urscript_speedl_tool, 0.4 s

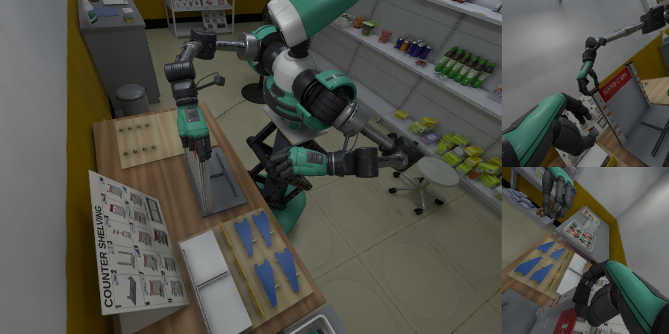R -102 495 484, 1 100 -6, 40 -6 -92, 34, tips 14 23 124, 24 71 125, 6 71 125, -10 43 56, -22 42 51. L 123 485 425, -49 85 21, 86 51 -5, 24, tips 15 -27 124, 24 -66 126, 6 -66 125, -10 -40 66, -22 -39 60. Base. Camera 1582, 7 75 66, 100 -9 0

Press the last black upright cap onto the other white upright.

speedl(in_tool([0.000, 0.001, -0.039, -0.01, 0.00, 0.01]), a=5) # right
rq_move(204) # right
set_thumb([0.000, 0.000, 0.000]) # right
set_index([0.000, 0.000, 0.000]) # right
set_middle([0.000, 0.000, 0.000]) # right
set_ring([0.000, 0.000, 0.000]) # right
set_little([0.000, 0.000, 0.000]) # right
speedl(in_tool([0.000, 0.000, 0.000, 0.00, 0.00, 0.00]), a=5) # left
rq_move(192) # left
set_thumb([0.000, 0.000, 0.000]) # left
set_index([0.000, 0.000, 0.000]) # left
set_middle([0.000, 0.000, 0.000]) # left
set_ring([0.000, 0.000, 0.000]) # left
set_little([0.000, 0.000, 0.000]) # left
set_base([0.000, 0.000, 0.000])
